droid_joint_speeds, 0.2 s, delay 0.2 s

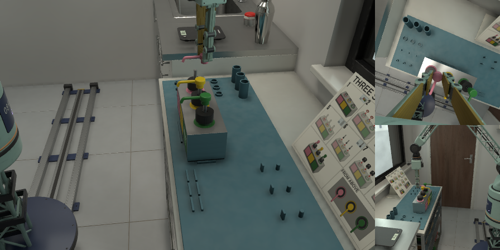R joints 9 37 103 -1 40 -12, 790 -130 273, 1 -1 -100, 5 -100 1, 32. Torso joints 224. Base. Camera 413 -1088 716, 26 77 -58, 95 -31 0

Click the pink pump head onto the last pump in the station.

[-0.03, 0.02, 0.08, 0.00, -0.11, 0.04, 1.00, 0.000, 0.000, 0.000, 0.00]
